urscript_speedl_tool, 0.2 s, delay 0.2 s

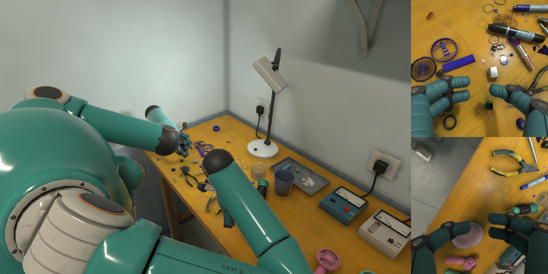R 55 568 482, 19 95 24, 26 -29 92, 24, tips 0 -21 129, 12 20 130, -12 20 130. L -109 648 898, 55 83 -4, -8 1 -100, 26, tips 0 22 130, 12 -21 130, -12 -21 130. Camera 690, -3 54 84, 100 5 0

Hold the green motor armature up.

speedl(in_tool([0.000, 0.000, 0.000, 0.00, 0.00, 0.00]), a=5) # right
rq_move(206) # right
set_thumb([0.000, 0.000, 0.000]) # right
set_index([0.000, 0.000, 0.000]) # right
set_middle([0.000, 0.000, 0.000]) # right
speedl(in_tool([0.000, 0.000, 0.000, 0.00, 0.00, 0.00]), a=5) # left
rq_move(202) # left
set_thumb([0.000, 0.000, 0.000]) # left
set_index([0.000, 0.000, 0.000]) # left
set_middle([0.000, 0.000, 0.000]) # left
